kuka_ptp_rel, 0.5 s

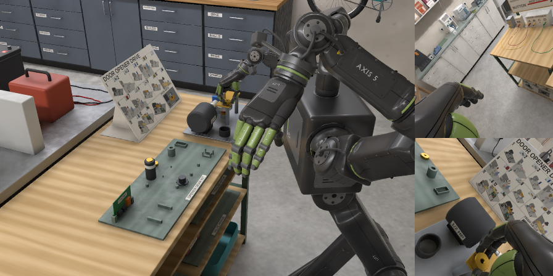R joints 113 132 -101 110 89 -64 -19, 231 -584 125, 2 0 -100, 100 -7 2, 20, tips 15 31 124, 24 66 125, 6 65 126, -10 42 56, -22 42 51. L joints 28 130 19 104 111 -102 54, 269 415 508, 0 1 -100, -77 -64 -1, 96, tips 15 12 123, 21 -106 124, 4 -106 125, -13 -107 122, -28 -104 102. Torso joints 449. Base. Camera 385 1085 939, -3 -86 -51, -100 5 -1

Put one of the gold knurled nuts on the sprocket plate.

R: PTP_REL {A1 4.02, A2 -2.97, A3 -6.14, A4 14.96, A5 -38.54, A6 -18.21, A7 70.13}
R: GRIP(4.7)
